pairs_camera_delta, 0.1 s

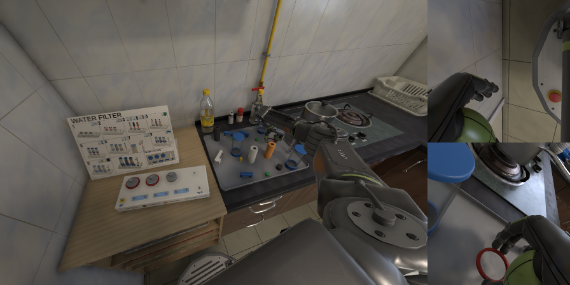R 336 -14 828, 1 73 68, 98 -14 14, 43, tips 15 16 125, 24 75 125, 6 75 125, -9 40 64, -21 39 58. L -236 806 546, 54 84 1, 69 -43 -58, 96, tips 15 12 123, 21 -106 124, 4 -106 125, -13 -107 122, -28 -104 102. Base. Head -25 45. Camera 1443, 0 -71 -71

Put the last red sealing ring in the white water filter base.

R: position x=-5 y=-34 z=-38 rotation rx=-0.1 ry=-3.2 rz=-3.2 grip=-2 thumb thumb_x=+0 thumb_y=+1 thumb_z=+0 index index_x=+0 index_y=-1 index_z=+0 middle middle_x=+0 middle_y=-1 middle_z=+0 ring ring_x=+0 ring_y=+0 ring_z=+0 little little_x=+0 little_y=+0 little_z=-1 | L: position x=+0 y=+0 z=+0 | base forward=+0 left=+0 turn_left=+0.0 | head pan=+0.1 tilt=+0.0
